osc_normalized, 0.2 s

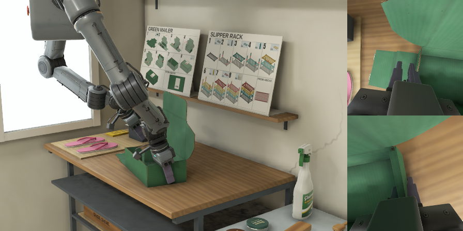R 373 -50 22, 29 5 -96, 17 -98 0, 13. L 319 238 118, 52 24 -82, 17 -97 -18, 16. Base. Camera -10 -1869 695, 21 95 -23, 98 -22 0

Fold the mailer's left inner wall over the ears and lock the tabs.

[0.000, 0.000, 0.000, 0.000, 0.000, 0.000, 1.00, -0.024, 0.150, -0.034, -0.052, 0.052, 0.005, 0.99, 0.000, 0.000, 0.000]
